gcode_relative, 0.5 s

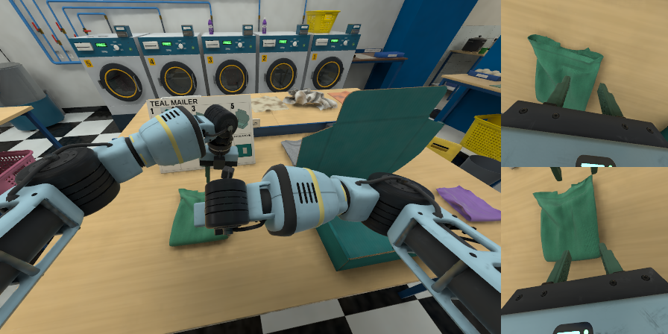R 440 89 102, 41 24 -88, 23 -96 -16, 52. L 587 110 100, -8 16 -98, 15 -98 -17, 52. Base. Head 0 42. Camera 192 0 511, 74 0 -67, 0 -100 0

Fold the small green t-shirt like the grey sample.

T1 G91 G1 X0.9 Y-1.8 Z-9.0
T2 G91 G1 X0.9 Y-0.6 Z-10.3
M100 (base) 0.1 -0.3 0.0
